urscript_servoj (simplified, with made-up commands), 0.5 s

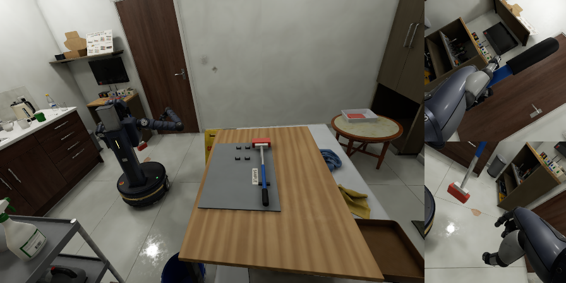R joints -39 73 52 131 108 -69 -29, 356 -311 667, 6 9 -99, 55 83 10, 41, tips 15 8 124, 15 85 125, 7 43 74, -10 40 66, -21 39 60. L joints 26 9 -73 137 108 87 -36, 405 -14 805, 78 -56 28, -56 -82 -11, 0, tips 64 -97 78, 22 -39 61, 6 -39 52, -12 -37 47, -28 -35 52. Torso joints 331. Base. Camera -1723 -872 1583, 86 2 -51, -7 -99 -14
right: servoj([-0.6806, 1.2771, 0.9003, 2.2825, 1.8778, -1.2037, -0.5082])
right: rq_move(145)
right: set_thumb([0.015, 0.008, 0.124])
right: set_index([0.015, 0.085, 0.125])
right: set_middle([0.007, 0.043, 0.074])
right: set_ring([-0.010, 0.040, 0.066])
right: set_little([-0.021, 0.039, 0.060])
left: servoj([0.4519, 0.1488, -1.2820, 2.3865, 1.8781, 1.5134, -0.6300])
left: rq_move(255)
left: set_thumb([0.064, -0.097, 0.078])
left: set_index([0.022, -0.039, 0.061])
left: set_middle([0.006, -0.039, 0.052])
left: set_ring([-0.012, -0.037, 0.047])
left: set_little([-0.028, -0.035, 0.052])
set_torso([0.331])
set_base([0.000, 0.000, 0.0000])

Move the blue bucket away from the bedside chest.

right: servoj([-0.6807, 1.2780, 0.8992, 2.2817, 1.8781, -1.2031, -0.5085])
right: rq_move(144)
right: set_middle([0.007, 0.044, 0.073])
right: set_ring([-0.010, 0.041, 0.066])
right: set_little([-0.021, 0.039, 0.059])
left: servoj([0.4528, 0.1490, -1.2787, 2.3883, 1.8836, 1.5135, -0.6351])
left: set_thumb([0.064, -0.096, 0.080])
left: set_index([0.022, -0.041, 0.058])
left: set_middle([0.005, -0.044, 0.053])
left: set_ring([-0.013, -0.041, 0.046])
left: set_little([-0.028, -0.037, 0.050])
set_base([-0.015, 0.000, 0.0165])
